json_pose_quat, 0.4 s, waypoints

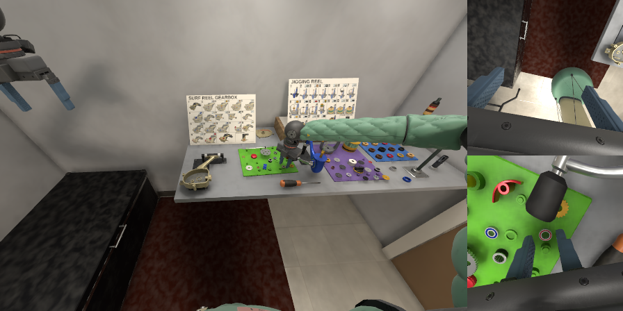R 718 -317 835, 0 1 -100, -80 -60 -1, 31. L 603 498 1233, 0 0 -100, 0 -100 0, 110. Base. Head -4 41. Camera 127 -5 1428, 75 -5 -66, -7 -100 0
{"right": {"position": [0.718, -0.317, 0.835], "rotation": [0.004, -0.895, 0.445, 0.000], "gripper": 0.031}, "left": {"position": [0.603, 0.498, 1.233], "rotation": [0.000, -1.000, 0.000, 0.000], "gripper": 0.110}, "base": [0.000, 0.000, 0.000], "head": [-0.070, 0.724]}

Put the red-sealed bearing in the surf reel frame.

{"right": {"position": [0.718, -0.318, 0.824], "rotation": [0.000, -0.895, 0.445, -0.002], "gripper": 0.000}, "base": [0.000, 0.000, 0.001]}
